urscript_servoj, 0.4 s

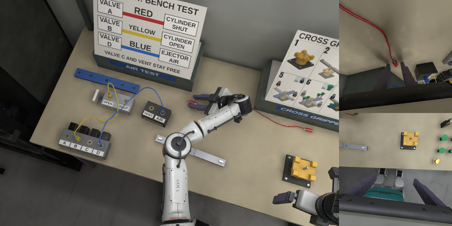R joints 128 23 -85 107 -50 97 -91, 301 -46 1118, 0 0 -100, 0 -100 0, 128. L joints 84 27 -95 63 50 -103 -62, 604 388 875, 7 70 -71, -99 11 0, 36. Torso joints 317. Base. Camera 130 309 2024, 31 13 -94, 39 -92 1
servoj([2.2419, 0.3927, -1.4810, 1.8645, -0.8712, 1.6976, -1.5942]) # right
rq_move(0) # right
servoj([1.4650, 0.4734, -1.6623, 1.0942, 0.8725, -1.8013, -1.0753]) # left
rq_move(183) # left
set_torso([0.317])
set_base([0.000, 0.000, 0.0000])

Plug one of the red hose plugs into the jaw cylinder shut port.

servoj([2.2414, 0.3919, -1.4815, 1.8629, -0.8715, 1.6979, -1.5951]) # right
servoj([1.4461, 0.4673, -1.6658, 1.0827, 0.8622, -1.7843, -1.0647]) # left
rq_move(255) # left
set_base([0.000, 0.000, -0.0001])
